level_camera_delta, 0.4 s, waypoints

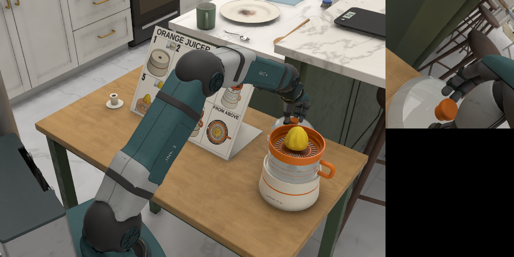R 301 799 1117, 0 100 0, 69 0 72, 42, tips 15 18 124, 24 75 125, 6 75 125. Base. Camera 879, 0 59 80, 100 1 0

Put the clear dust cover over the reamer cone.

R500500500500500500489t500506500i500494500m500494500 B500500500
